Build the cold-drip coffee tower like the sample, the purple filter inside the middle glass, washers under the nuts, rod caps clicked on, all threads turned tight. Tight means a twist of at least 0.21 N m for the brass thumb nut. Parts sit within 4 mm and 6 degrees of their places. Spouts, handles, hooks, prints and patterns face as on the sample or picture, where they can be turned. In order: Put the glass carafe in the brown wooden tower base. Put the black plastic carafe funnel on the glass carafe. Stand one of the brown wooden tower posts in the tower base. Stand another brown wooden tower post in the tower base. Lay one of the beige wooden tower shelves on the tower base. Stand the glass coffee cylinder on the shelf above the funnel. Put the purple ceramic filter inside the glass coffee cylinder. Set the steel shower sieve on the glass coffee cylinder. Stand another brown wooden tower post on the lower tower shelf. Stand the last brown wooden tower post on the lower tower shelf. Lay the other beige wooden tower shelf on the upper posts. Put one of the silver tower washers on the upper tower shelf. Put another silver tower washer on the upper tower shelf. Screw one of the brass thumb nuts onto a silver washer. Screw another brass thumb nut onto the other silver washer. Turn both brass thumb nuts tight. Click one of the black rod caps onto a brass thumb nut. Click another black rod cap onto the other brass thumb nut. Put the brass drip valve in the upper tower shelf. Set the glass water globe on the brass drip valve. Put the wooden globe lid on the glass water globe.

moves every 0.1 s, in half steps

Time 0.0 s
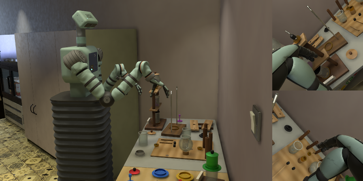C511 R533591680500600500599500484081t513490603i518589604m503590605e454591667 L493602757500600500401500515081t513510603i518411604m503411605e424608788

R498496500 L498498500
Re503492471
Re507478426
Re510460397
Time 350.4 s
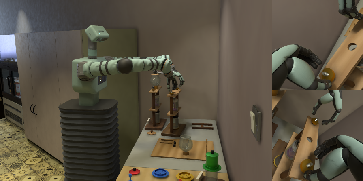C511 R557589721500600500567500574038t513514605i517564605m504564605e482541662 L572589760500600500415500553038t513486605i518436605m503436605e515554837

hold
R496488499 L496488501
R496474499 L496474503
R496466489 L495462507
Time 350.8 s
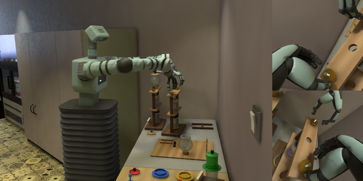C511 R557587721500600500567500574038t513514604i517564605m504564605e481540662 L572587760500600500416500553038t513486605i518436605m503436605e515552837

R497470472 L489454518500498500500
R497486452 L482454536
R497508436 L473458554500498500500
R497530425e481520471 L466464571
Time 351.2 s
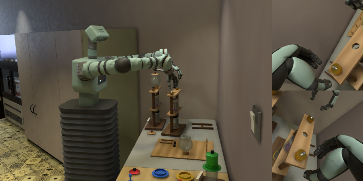C511 R557584711500600500567500574038t513514604i517564605m504564605e478540658 L569578768501600500415501552038t513486605i518436605m503436605e512547844

R496548419500502500500e483530471 L458472583500498502500
R496562419 L453478590500496502500
R495572426 L451482592
R496576434 L449484590500498502500
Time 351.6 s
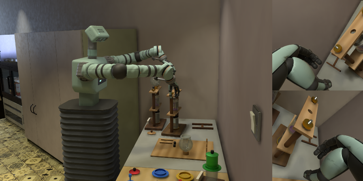C511 R557598694500600500568500573038t513514604i517564605m504564605e474548651 L559573786501600500414501550038t513486605i518436605m503436605e502544862

R495580440 L447488591500496502500
R495578450 L447490591
R497572462 L445492591500496502500
R497558474 L445492589500496502500
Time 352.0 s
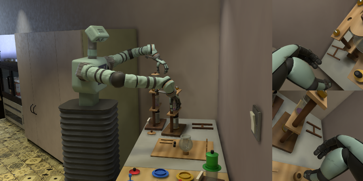C511 R557615683500600500568500574038t513514604i517564605m504564605e472560649 L548571806501600499412501548038t513486605i518436605m503436605e484538877

R498542486498498498500 L445492587502496502500
R497524494 L447492581502496502500
R496508499500500500500 L454492569
Re505494503 L463494555500498500500
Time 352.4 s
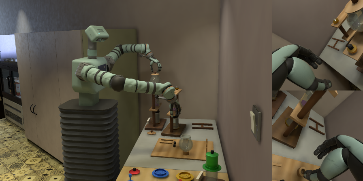C511 R556622681500600500567500574038t513514604i517564605m504564605e472564650 L537570823501600500411500546038t513486605i518436605m503436605e462528885

L473496539
L482496524500498502500
hold
hold
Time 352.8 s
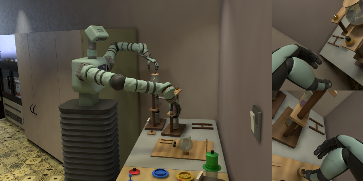C511 R556622681500600500567500574038t513514604i517564605m504564605e472563650 L533570829500600500411500545038t513486605i518436605m503436605e454524885

hold
hold
R498502500e500520502 L498502500
R498518500e498556502 L498518500e504512497
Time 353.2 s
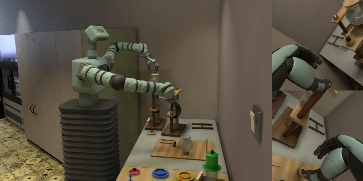C511 R557622681500600500567500574038t513514604i517564605m504564605e472564650 L533570829500600500411500545038t513486605i518436605m503436605e454524885

R498538498e498584500 L500536498e503518491
R498548498e498592500 L500546498e502522489
R500546498500500500500e500584500 L500544498e498520488
R500536498e502572498 L498536498e495514485
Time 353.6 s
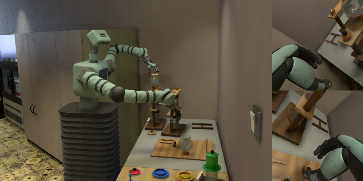C511 R557633681500600500567500574038t513514604i517564605m504564605e471583650 L534580829500600500411500545038t513486605i518436605m503436605e454528883

R496526501e501564494 L494526499e491510481
R496506501e501546494 L492508501e489504484
R496494501e502522500 Le494500491
hold
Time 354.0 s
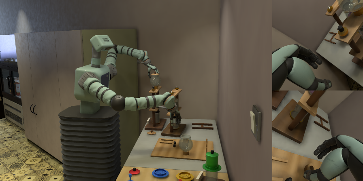C511 R557636681500600500567500574038t513514604i517564605m504564605e471593648 L533584829500600500411500545038t513486605i518436605m503436605e451529879

L496496501
R498498500
Rt500502500i500499500m500499500
R499508492500502500500t500505500i500496500m500495500
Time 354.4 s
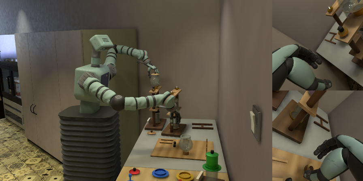C511 R557636681500600500567500574037t513514604i517564605m504564605e471592649 L533583829500600500411500545038t513486605i518436605m503436605e451529879

R497520484500504500500i500496500
R496536480t500502500i500498500m500498500
R496552478500502498500t500507499i500496500m500499500
R497560484t500501500i501500500
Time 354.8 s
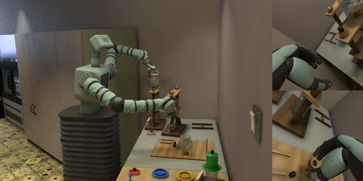C511 R557644677500600500569500573029t513519604i517560605m504560605e470596649 L533583829500600500411500545038t513486605i518436605m503436605e451529879

R496560491500498500500t500506499i500497500m500498500
R497548496500496500500t501515496i500490498m500494499
R496534501t500501500i500499500m499500500
R496516501t499495501m500501500
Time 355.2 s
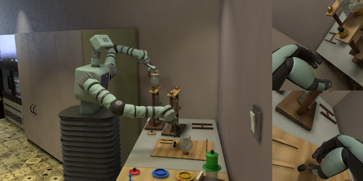C511 R556655676500600500568500574014t514529602i518553604m504557605e470601653 L533584829500600500411500545038t513486605i518436605m503436605e451529880

R498504500t499491502i500505501
hold
R498496500
hold
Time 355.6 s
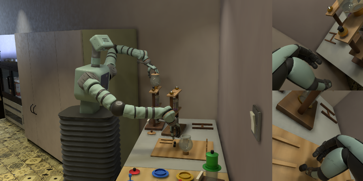C511 R556656676500600500568500574026t512520604i518558605m504559605e471602653 L533583829500600500411500545038t513486605i518436605m503436605e451529880

R496506499
R493518497
R495526497
R497528496
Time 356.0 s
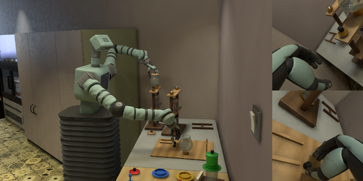C511 R556661675500600500568500574026t512520604i518558605m504559605e470603654 L533583829500600500411500545038t513486605i518436605m503436605e451529880

R498524500
R496516501
R496506499
R498500500
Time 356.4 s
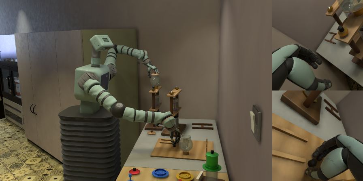C511 R556664675500600500568500574026t512520604i518558605m504559605e471605656 L533584829500600500411500545038t513486605i518436605m503436605e451529880

hold
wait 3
Rt500505500i500496500m500496500
Rt500506500i500495500
Ri500495500m500496500
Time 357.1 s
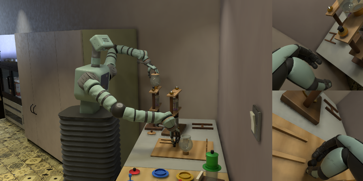C511 R556664675500600500568500574020t512524604i518555605m504556605e471605656 L533584829500600500411500545038t513486605i518436605m503436605e451529880

Rt500504500i500495500m500496500
Rt500504500i500495500m500496500
Rt500504500i500495500m500496500
Rt500499500i500499500m500496500
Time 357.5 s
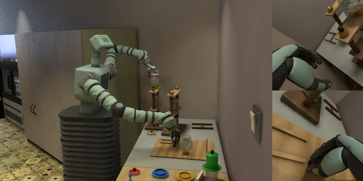C511 R556664675500600500568500574011t512527605i518551606m504551605e471605656 L533584829500600500411500545038t513486605i518436605m503436605e451529880

Rt500499500m500496501
Rm500496500
Rm500495500
Rt501504499i500498499m500499499
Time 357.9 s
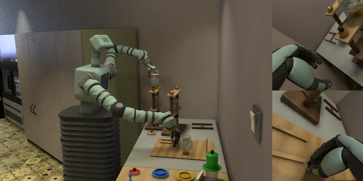C511 R556664675500600500568500574011t512525605i518551606m504547606e471605656 L533584829500600500411500545038t513486605i518436605m503436605e452529880

Rt501507498i500496499m500499499
Rm500500499
Rm500499499
Rt500506499i500496499m500498499
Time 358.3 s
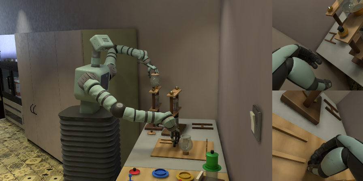C511 R556664675500600500568500574009t513527604i518550606m504548605e471605656 L533584829500600500411500545038t513486605i518436605m503436605e452529880

hold
hold
R498484500
R498468500
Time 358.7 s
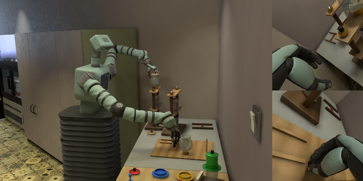C511 R556663675500600500568500574009t512527605i518550606m504548605e471605656 L533584829500600500411500545038t513486605i518436605m503436605e451529880

R498450500500502500500
R501432504502504500500
R508416511502504500500
R514406520500506500500
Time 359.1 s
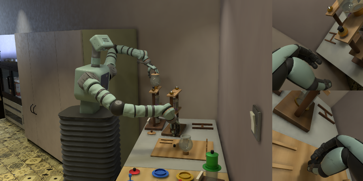C511 R557650676500600500569500572009t512527605i518550606m504548605e470599652 L533583829500600500411500545038t513486605i518436605m503436605e451529880

R519402529500506500500
R523404537502506500500t500506498i499495498e527450505
R524408544502506500500e533450512
R525412550502506500500
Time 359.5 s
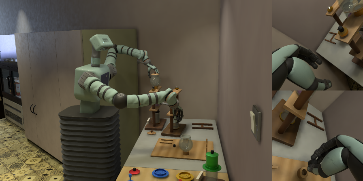C511 R562629684500600501573499569009t512527605i518549605m504547605e475589652 L533583829500600500411500545038t513486605i518436605m503436605e452528880

R526416554500506500500
R527416558500506500500
R524420565502506500500
R523424569502506500500
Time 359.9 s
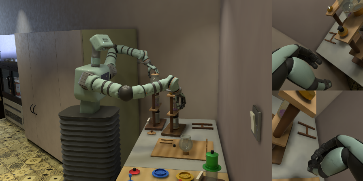C511 R568612697500600501576499565009t512527604i518549605m504547605e483579658 L533584829500600500411500545038t513486605i518436605m503436605e452528880

R519428572502506498500
R517430574502506498500
R516434578500506500500
R513436581500506500500
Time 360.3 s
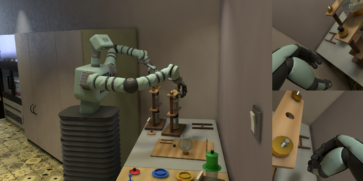C511 R573597714500600501579499562009t512527604i518549605m504547605e490570669 L533584829500600500411500545038t513486605i518436605m503436605e452528880

R509438584502506498500
R505442584502504498500
R501446587502504500500
R498452590502506500500
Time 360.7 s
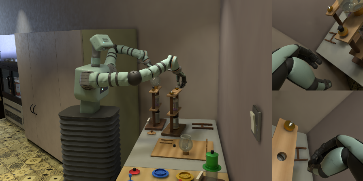C511 R574586731501600502581498559009t512527604i518549605m504547605e495561683 L533584829500600500411500545038t513486605i518436605m503436605e452528880

R494458591500506498500
R491464587500504498500
R489478577502504498500
R487492563
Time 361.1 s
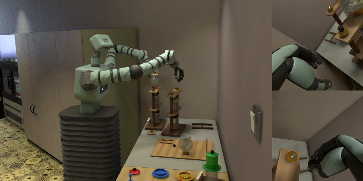C511 R573578753501600502583498555009t512527604i518549605m504547605e497555697 L533584829500600500411500545038t513486605i518436605m503436605e452528880

R487508543502502500500
R490518526
R494526511
R496526503e502510498
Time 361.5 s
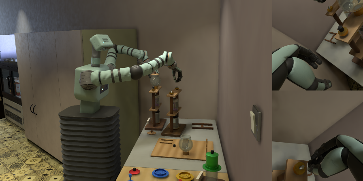C511 R572582760501600503584498554009t512527604i518549605m504547605e497557700 L533584829500600500411500545038t513486605i518436605m503436605e452528880

R498516498
R495502497500502500500t502507498i500496499m500499500
R495496497
hold
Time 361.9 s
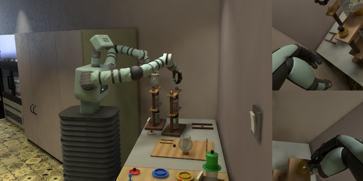C511 R572584760501600503584498554009t512528604i518550605m504548605e497557699 L533584829500600500411500545038t513486605i518436605m503436605e451529879

hold
R496500499496500501500
R496502499492500501500
R496506499492500501500
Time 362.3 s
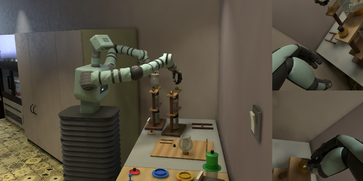C511 R572585760500600500584500554009t513528604i518550605m504548606e497557701 L533584829500600500411500545038t513486605i518436605m503436605e451529879

R496508501
R496506499
R495502497t500505499
R495500497
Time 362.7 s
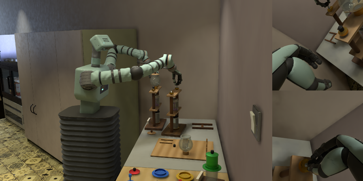C511 R572587760500600498584501554009t513528604i518550605m504548606e497558701 L533584829500600500411500545038t513486605i518436605m503436605e451529879

hold
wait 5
R497496496
hold
hold
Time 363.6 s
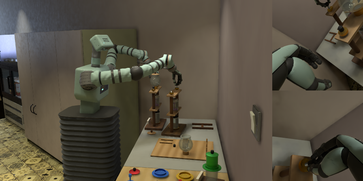C511 R572587760500600498584501554009t512527605i518549605m504548605e497558701 L533584829500600500411500545038t513486605i518436605m503436605e451529879

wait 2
R496498499
hold
R498500498
R498500498
R496502499
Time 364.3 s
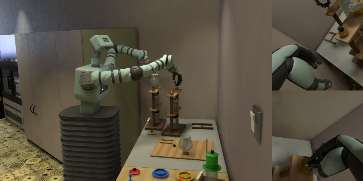C511 R572588760500600498584501554009t512527605i518549605m504548605e497558701 L533584829500600500411500545038t513486605i518436605m503436605e451529879

R496502499
R495502497
hold
hold
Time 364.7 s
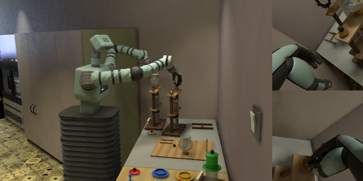C511 R572589760500600498584501554009t512527605i518549605m504548605e497559701 L533584829500600500411500545038t513486605i518436605m503436605e451529879

hold
R498500498
R498502498
R496502499
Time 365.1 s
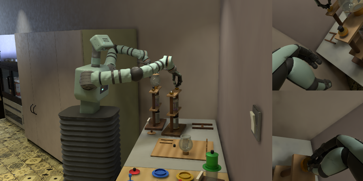C511 R572589760500600498584501554009t512527605i518549605m504548605e497559701 L533584829500600500411500545038t513486605i518436605m503436605e451529879

hold
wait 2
Rt500503499i500498499
R497494496t501500500i500499500m500499500
R497492496t500499500i500501500m500501500
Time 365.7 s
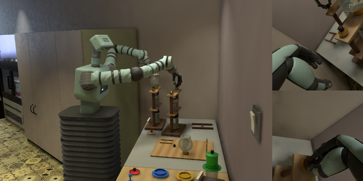C511 R572589760500600498584501554010t512527605i518550605m504548606e497559701 L533584829500600500411500545038t513486605i518436605m503436605e451529879

R496492499t500498500i500502500m500502500
R496486499t500498500i500503500m500503500
R496480499502500500500t500497500i500503500m500504500
R495478497504500499500t500499500m500505500
